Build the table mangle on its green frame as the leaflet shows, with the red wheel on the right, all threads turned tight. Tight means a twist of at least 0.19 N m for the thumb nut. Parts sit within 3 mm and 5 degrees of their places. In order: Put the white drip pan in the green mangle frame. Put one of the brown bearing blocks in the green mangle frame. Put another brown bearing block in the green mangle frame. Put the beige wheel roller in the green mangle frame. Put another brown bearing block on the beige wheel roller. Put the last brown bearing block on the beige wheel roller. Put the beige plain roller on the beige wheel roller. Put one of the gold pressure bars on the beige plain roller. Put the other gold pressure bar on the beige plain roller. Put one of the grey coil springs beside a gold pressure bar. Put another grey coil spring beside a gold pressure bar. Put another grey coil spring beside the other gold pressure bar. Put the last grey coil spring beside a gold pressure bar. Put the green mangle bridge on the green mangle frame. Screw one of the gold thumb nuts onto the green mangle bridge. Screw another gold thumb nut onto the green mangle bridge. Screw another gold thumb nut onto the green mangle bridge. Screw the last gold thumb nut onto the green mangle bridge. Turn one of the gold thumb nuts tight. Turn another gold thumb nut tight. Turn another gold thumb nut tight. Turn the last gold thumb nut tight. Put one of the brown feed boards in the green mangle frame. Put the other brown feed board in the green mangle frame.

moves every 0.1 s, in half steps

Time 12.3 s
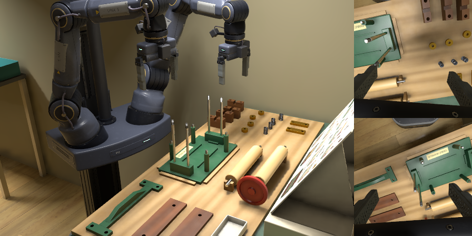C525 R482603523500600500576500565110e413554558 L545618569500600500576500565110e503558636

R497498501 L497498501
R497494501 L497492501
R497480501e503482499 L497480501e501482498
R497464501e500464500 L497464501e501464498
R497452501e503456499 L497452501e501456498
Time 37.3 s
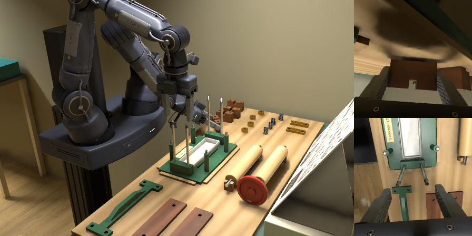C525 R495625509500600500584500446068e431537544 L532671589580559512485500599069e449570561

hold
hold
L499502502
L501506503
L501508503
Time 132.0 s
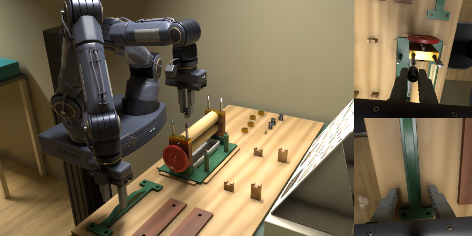C525 R450666462500600501584500446049e436546510 L502621507500600500416500554015e445572560

L494514498
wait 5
L500498504
hold
L500498504
hold
hold
hold
L499504502
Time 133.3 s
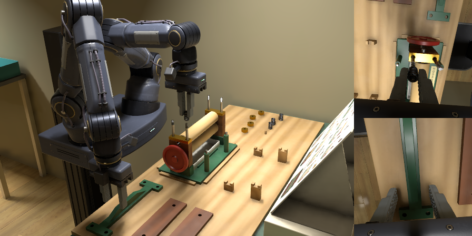C525 R451666462500600501584500446049e436546510 L502622507499600500416500554015e445573560

L499508502
L498510504499500497500
L498510504
L499510502
L499510502
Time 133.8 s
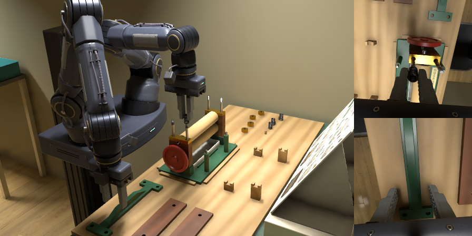C525 R450666462500600501584500446049e436546510 L501625507501600500416501554015e443574560

L500508504
hold
hold
L499514502
L499532502
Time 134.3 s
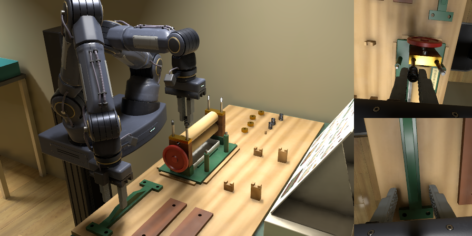C525 R451666462500600500584500446049e436546510 L502628507501600500416501554015e443574559

L498544504e494522489
L498546504500500500500e492524488
L499534502e495518491
L501520503500500500512
L498510504
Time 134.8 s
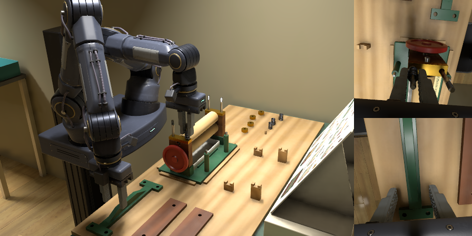C525 R451666462500600501584500446049e436546510 L502638507500600500416500554015e441579557

hold
hold
L501494503
L501478503
L501460503
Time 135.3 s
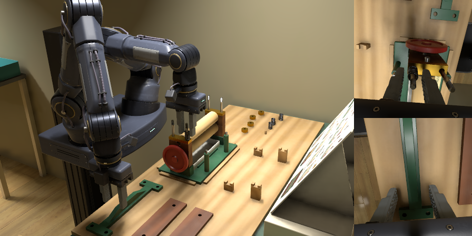C525 R451666462500600501584500446049e436546510 L502637507500600500416500554027e442578558

L500446504
L502440510
L512454523e507482509
L524476541e503486508
L537492560e504482511
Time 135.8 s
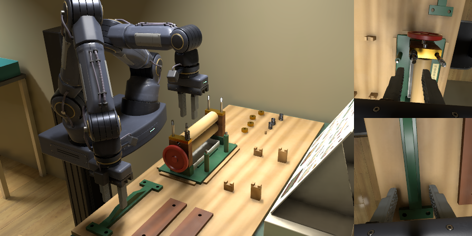C525 R451666462500600501584500446049e436546510 L504625511500600500416500554027e443573561

L551496579e507478514
L556498587e511478514
L555498589e516478513
L556500592e521476511
L557500590e528476512
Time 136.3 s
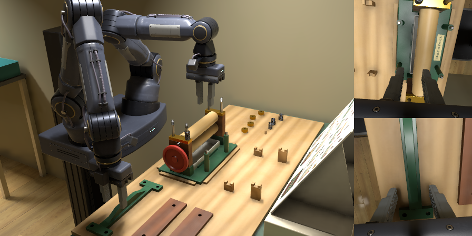C525 R451666462500600501584500446049e436546510 L519625534500600500416500554027e447566565

L557498590e532478512
L557498590e536480511
L557500590e543480512
L558502586e548482510
L563510582e558488508
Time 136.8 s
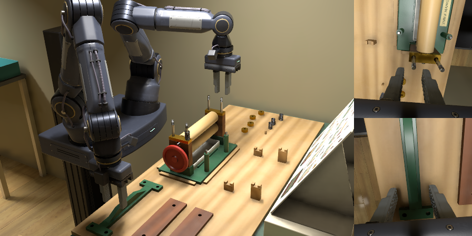C525 R451666462500600501584500446049e436546510 L535625558500600500416500554027e458560568

L568520573500500500503e568494504
L576536561e580506498
L580546548501500498504e586516494
L579552539e586524494
L579554539e589528497
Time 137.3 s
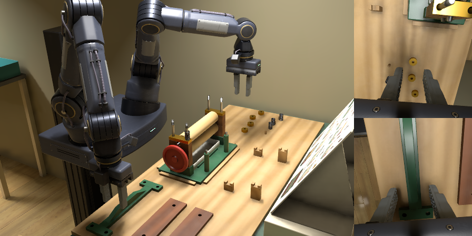C525 R451666462500600500584500446049e436546510 L556635573500600500416500554031e479562568

L581556540500500500500e591534501
L580556537500500500503e592538505
L576556535e586540509
L573556532e580544513
L562564527e571548511
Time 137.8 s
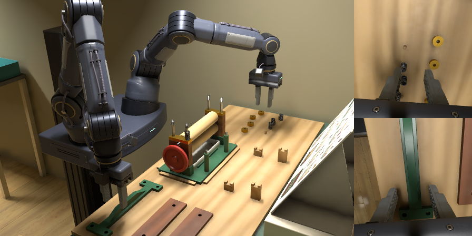C525 R451666462500600500584500446049e436546510 L575650582499600501416499554034e503572570

L545572522e556548507
L523560512e533536499
L507544505
L500522500
L497508501
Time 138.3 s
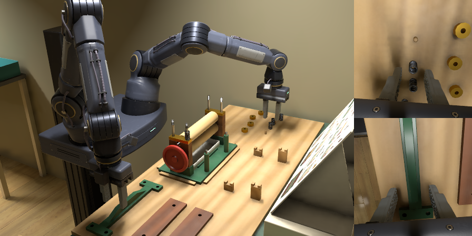C525 R451666462500600500584500446049e436546510 L584665585499600500416499554034e512581571

hold
hold
L499498502
hold
L498506504
L500520504498500499500
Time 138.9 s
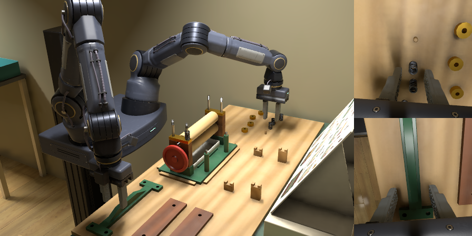C525 R451666462500600500584500446049e436546510 L584667586500600500416500554034e512581571

L500528504
L498530504
L499520502
L499510502
hold
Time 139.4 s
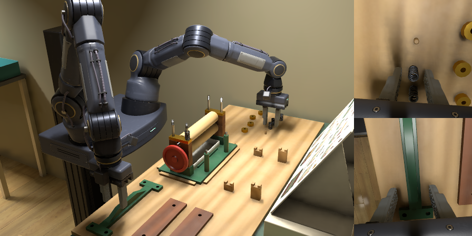C525 R451666462500600500584500446049e436546510 L584673586500600500416500554034e514583571

hold
L499498502500500500466
hold
hold
L497498501
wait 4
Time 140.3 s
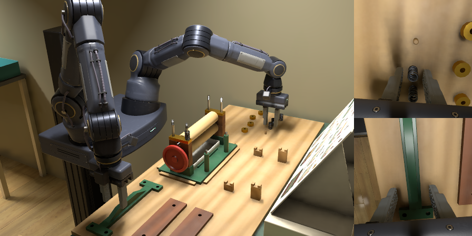C525 R451666462500600500584500446049e436546510 L584673586500600500416500554030e514583571

hold
hold
L499488502
L499468502
L494442498e484478502
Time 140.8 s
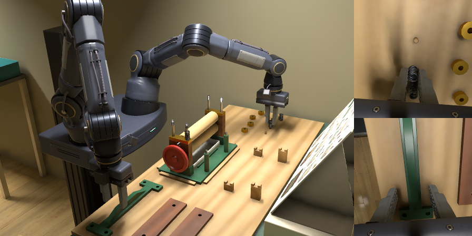C525 R451666462500600500584500446049e436546510 L584670586500600500416500554015e513581571

L484418491e470468498
L468408478
L450414465
L439420456
L439426456
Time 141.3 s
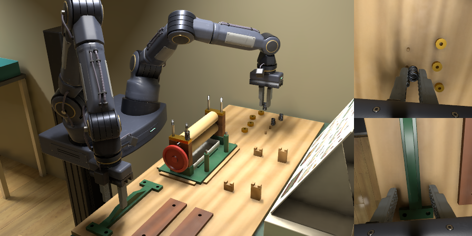C525 R451666462500600500584500446049e436546510 L574647578501600500416501554015e499569570

L436426452e430470491
L435428454e432476492
L435426454e432474496
L435424454e436476501
L432434451e436482501
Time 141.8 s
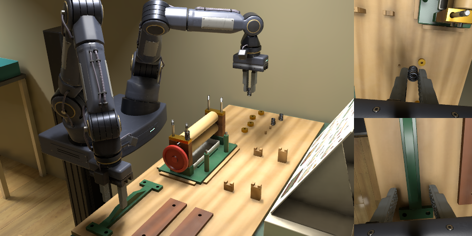C525 R451666462500600500584500446049e436546510 L558629566500600500416500554015e478561569

L427450447e435490500
L421466442e432496496
L415484439e431504494
L414496436e432508492
L414500436e435512494
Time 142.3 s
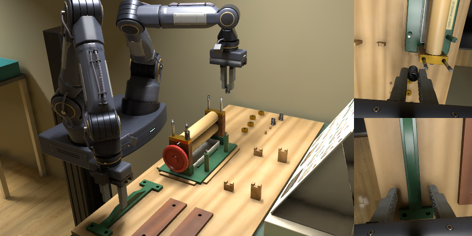C525 R450666462500600501584500446049e436546510 L535619548500600500416500554015e459561567

L414500436e437514494
L412498436e440516498
L412498436e444516499
L413498438e451518498
L414498436e454520500
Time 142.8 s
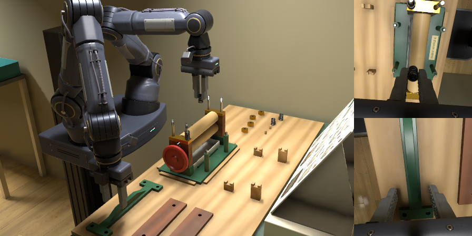C525 R451666462500600500584500446049e436546510 L511619530500600500416500554015e442565567

L415500439e461520500
L422500444e468518499
L430500450e473516497
L453506467e483514495
L477516483
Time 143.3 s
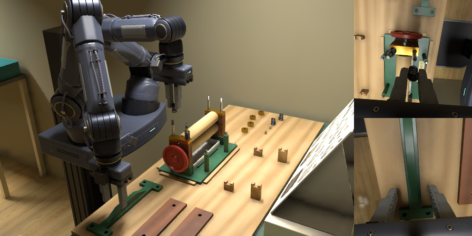C525 R450666462500600500584500446049e436546510 L493619515500600500416500554015e433570566

L491518496
hold
hold
hold
L499500502
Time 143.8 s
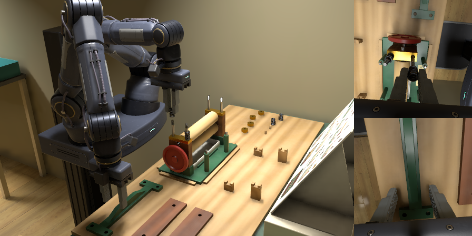C525 R451666462500600501584500446049e436546510 L491622514500600500416500554015e433571566

L499506502
L501510503
L500510504
L498510504
L499510502
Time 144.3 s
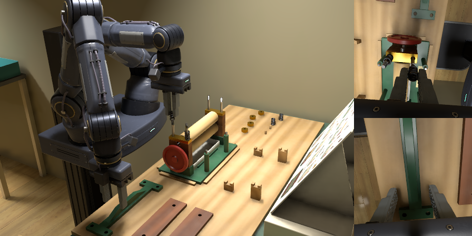C525 R451666462500600501584500446049e436546510 L491625514500600500416500554015e432572566

L499508502
L500506504
hold
hold
L499514502
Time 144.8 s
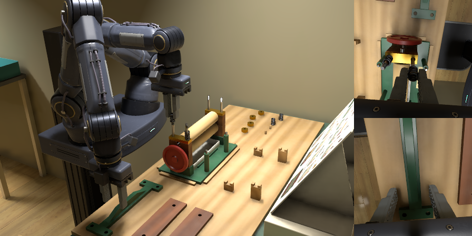C525 R451666462500600501584500446049e436546510 L491627514500600500416500554015e432572565

L499532502
L499544502
L498546504e491524490
L498534504
L501522503500500500512
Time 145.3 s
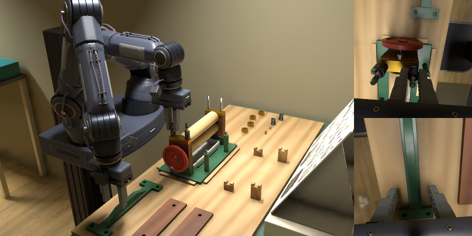C525 R450666462500600501584500446049e436546510 L491638514500600500416500554015e430577563

L501508503
hold
hold
L499496502
L499480502
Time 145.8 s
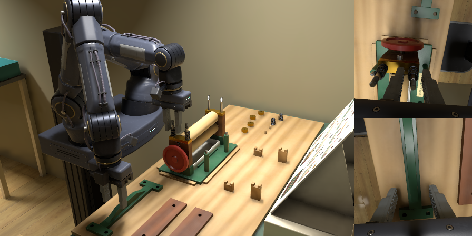C525 R451666462500600501584500446049e436546510 L491638514500600500416500554027e430577563

L498460504
L501444507
L504438511e509478510
L514456523e508482508
L524478541e504484511
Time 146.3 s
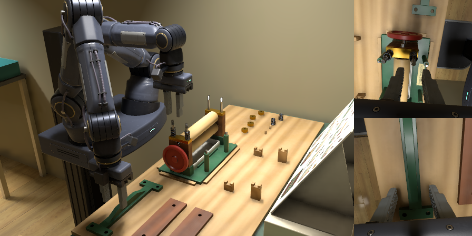C525 R451666462500600501584500446049e436546510 L493625517500600500416500554027e432571566

L538492562e505480513
L550496581e509476515
L556498587e513476515
L559498591e519476512
L559500591e523474512
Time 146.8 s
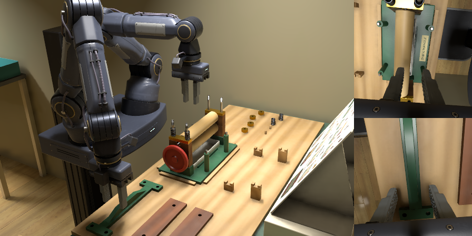C525 R451666462500600501584500446049e436546510 L506625537500600499416500554027e435565570

L555500589500500500500e528476512
L556498592e535476511
L557498590e539476510
L557500590e544476508
L559502589e551476507
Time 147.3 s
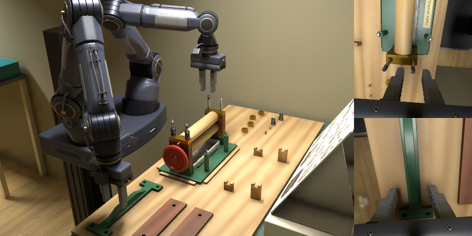C525 R451666462500600501584500446049e436546510 L523625563499600499416500554027e445558573

L567510582e564480504
L574520569e577490499
L581532555e586500492
L586538542501500498503e593508488
L587542536e596514490
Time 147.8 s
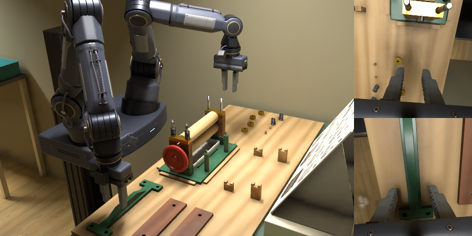C525 R451666462500600500584500446049e436546510 L545633579499600500416500554027e467555573

L588544534500500500505e598520495
L588546534e599528497
L586544533e594532499
L589546532499500497500e594536504
L590546533e594542510
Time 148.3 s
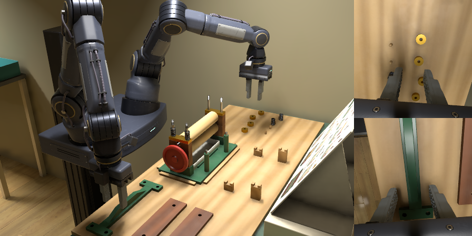C525 R451666462500600500584500446049e436546510 L570646588499600500416499554032e494563573

L589546532
L583548530501500498503
L564556523
L545564517498500499500
L526560509
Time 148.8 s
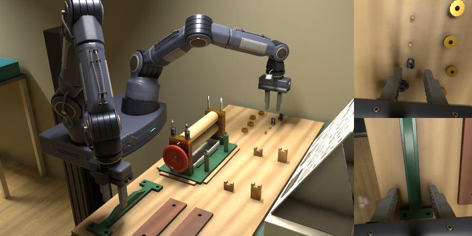C525 R451666462500600500584500446049e436546510 L588661594499600500416499554035e515576577

L509544504e518530495
L500524500
hold
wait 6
L497498501
hold
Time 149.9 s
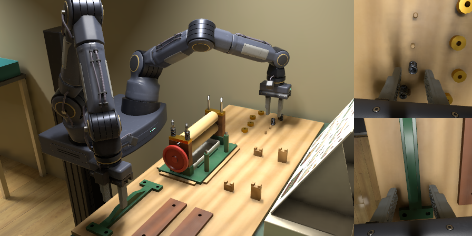C525 R451666462500600500584500446049e436546510 L588666594500600500416500555035e517580577

L498498499
hold
hold
L498514504
L499528506
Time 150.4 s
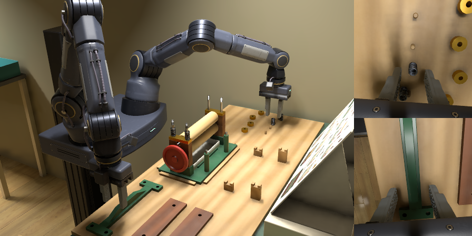C525 R451666462500600500584500446049e436546510 L588668594500600500416500554035e517580576

L499532506501498498500
L499526502
L500514500
L499504502
hold
L497498501500500500465
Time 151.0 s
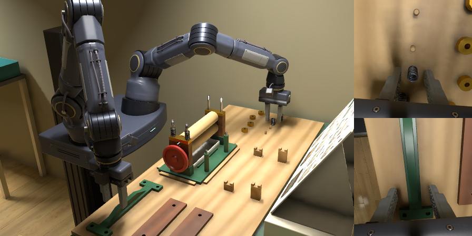C525 R451666462500600500584500446049e436546510 L588673595500600500416500554035e519583576

hold
hold
hold
hold
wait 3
L499496502
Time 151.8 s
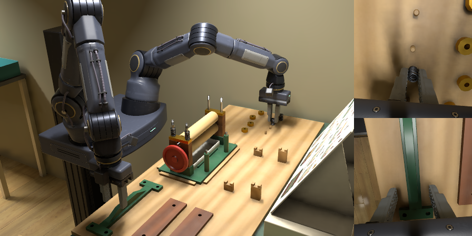C525 R451666462500600500584500446049e436546510 L588673595500600500416500554015e519583576

L499480502
L497458501
L489434495
L478420486e465462496
L459420474e447460486
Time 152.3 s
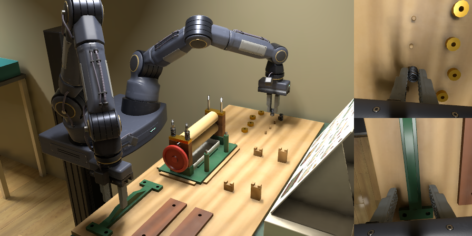C525 R451666463500600500584500446049e436546510 L586660593501600500416501554015e513575576

L442428462e436458481
L433432453e426456481
L429436452e425462483
L429438454e425468487
L429436454e423470491
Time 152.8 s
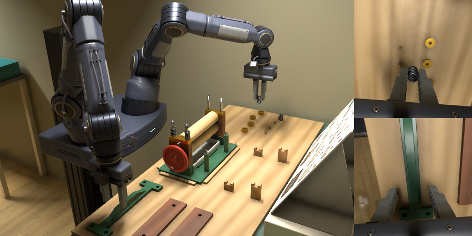C525 R451666462500600501584500446049e436546510 L569641580501600500416501554015e493564572

L429438454e426472494
L429438452e425476496
L430438454e430482500
L429438454e429484504
L426452450e431490503
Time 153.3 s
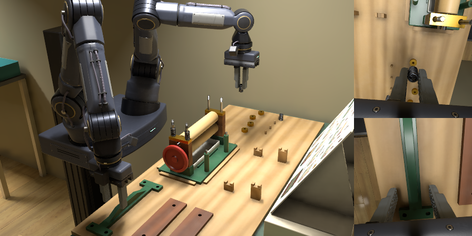C525 R451666462500600501584500446049e436546510 L549624567501600500416501554015e471557571

L424466449e433496499
L429482454
L442496462
L464512478
L484520491
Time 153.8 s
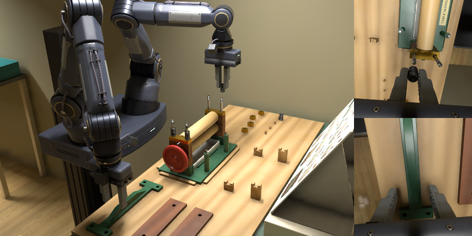C525 R450666462500600501584500446049e436546510 L533621555501600500416500554015e456557571

L494516498
hold
hold
L500498504
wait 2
L500498504
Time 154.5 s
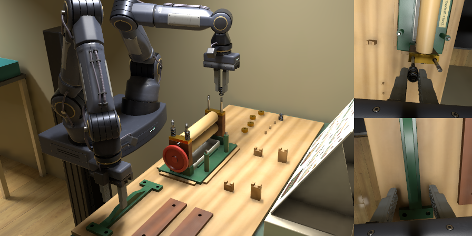C525 R451666462500600501584500446049e436546510 L533623555500600500416500554015e456558570

L502498505
hold
hold
hold
L497502503
L497506503499502502500
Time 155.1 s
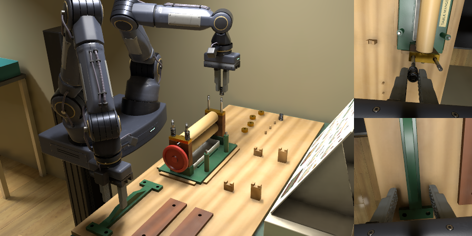C525 R451666462500600501584500446049e436546510 L533623555500600500416500554015e456558570

L497510501
L499510502
L498510504
L498508504
L499508502
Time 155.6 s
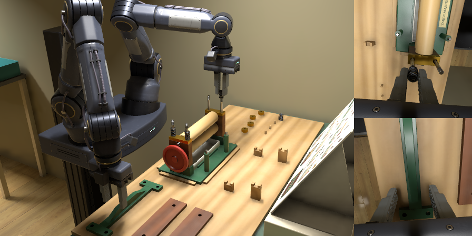C525 R451666462500600501584500446049e436546510 L532626555499600500416500554015e456558570

hold
hold
hold
hold
L498502504
L498514504
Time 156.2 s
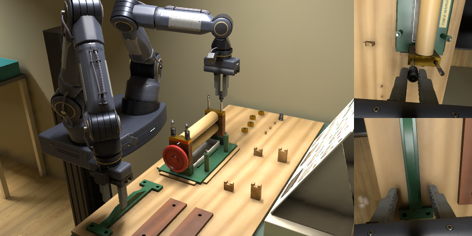C525 R451666462500600501584500446049e436546510 L532627555500600500416500554015e456558570

L499530502e501514487
L499542502e504518482
L499548502e505516483
L498538504e503512488
L498522504498500499512
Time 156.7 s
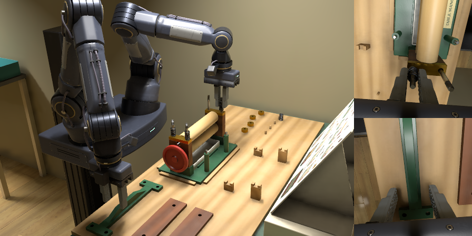C525 R451666462500600501584500446049e436546510 L532638555500600500416500554015e457562566

hold
L499500502500500500500
hold
hold
hold
L500496504
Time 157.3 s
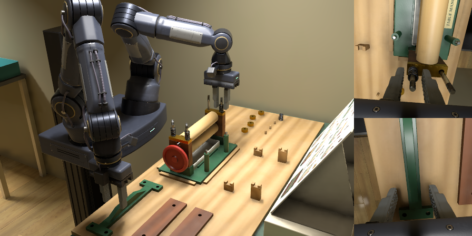C525 R451666462500600501584500446049e436546510 L532638555500600500416500554027e457562566

L503486508
L507476514
L520474535
L536476557
L555486570e554486512
